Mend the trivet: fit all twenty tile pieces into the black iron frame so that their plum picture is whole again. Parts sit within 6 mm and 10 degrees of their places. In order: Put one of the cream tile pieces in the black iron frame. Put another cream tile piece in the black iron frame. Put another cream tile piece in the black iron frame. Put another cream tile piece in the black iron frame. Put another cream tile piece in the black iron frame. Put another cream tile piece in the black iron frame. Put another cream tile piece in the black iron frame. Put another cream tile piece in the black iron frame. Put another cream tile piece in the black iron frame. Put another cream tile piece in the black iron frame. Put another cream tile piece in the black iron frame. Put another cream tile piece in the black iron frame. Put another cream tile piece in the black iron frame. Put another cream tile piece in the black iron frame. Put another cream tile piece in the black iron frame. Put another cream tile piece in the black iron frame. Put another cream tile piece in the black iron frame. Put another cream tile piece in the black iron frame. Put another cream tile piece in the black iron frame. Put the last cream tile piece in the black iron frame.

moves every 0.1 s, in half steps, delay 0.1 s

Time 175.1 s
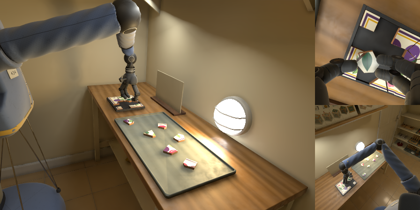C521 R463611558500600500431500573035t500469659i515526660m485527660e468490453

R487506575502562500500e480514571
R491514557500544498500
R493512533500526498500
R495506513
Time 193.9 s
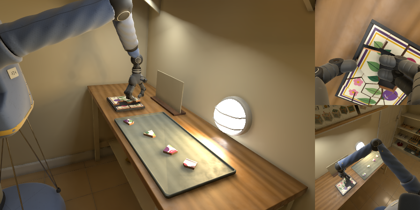C521 R472614568500600500436500423041t500468659i515531660m485532660e459480468

R500504502
R500512500
R498516500
R498514500
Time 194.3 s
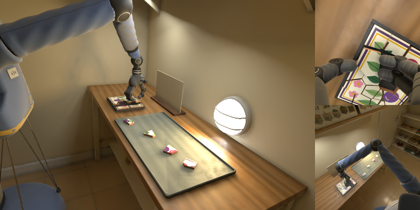C521 R473616568500600500436500423041t500468659i515531660m485532660e459481468

R498512502
R498508502
R498506502
R499502504
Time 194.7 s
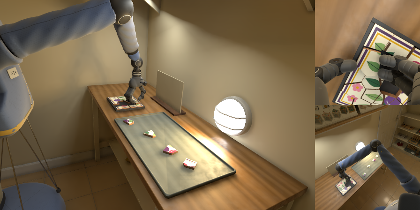C521 R472619568500600500436500423041t500468659i515531660m485532660e460483469

R499500504
Rt500506497i500497499
hold
hold
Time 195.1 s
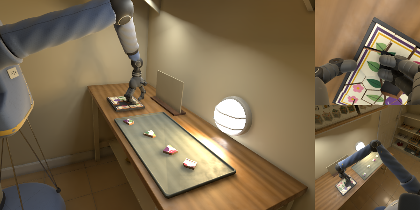C521 R473619568500600500436500423041t500468659i515531660m485532660e460483469

Rt500503499i500498500m500497499
R498496502t500500501i500499500m500499500
Rt500498500i500501500m500501500
R498492502t500497500i500503499m500503500
